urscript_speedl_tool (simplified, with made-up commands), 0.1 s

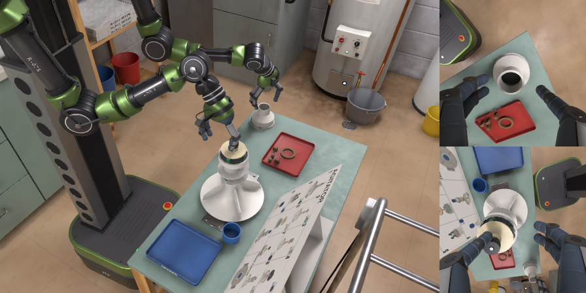R -3 707 721, 0 100 0, -81 0 59, 69, tips 0 -43 145, 12 43 146, -12 43 146. L 185 871 1114, 0 100 0, 91 0 41, 78, tips 0 48 145, 12 -47 146, -12 -47 147. Base. Camera 1722, 0 71 70, 100 0 0

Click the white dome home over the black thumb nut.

right: speedl(in_tool([0.000, 0.024, 0.000, 0.00, 0.01, -0.04]), a=5)
right: rq_move(114)
right: set_thumb([0.000, 0.000, 0.000])
right: set_index([0.000, 0.000, 0.000])
right: set_middle([0.000, 0.000, 0.000])
left: speedl(in_tool([0.000, 0.000, 0.000, 0.00, 0.00, 0.00]), a=5)
left: rq_move(98)
left: set_thumb([0.000, 0.000, 0.000])
left: set_index([0.000, 0.000, 0.000])
left: set_middle([0.000, 0.000, 0.000])
set_base([0.000, 0.000, 0.00])
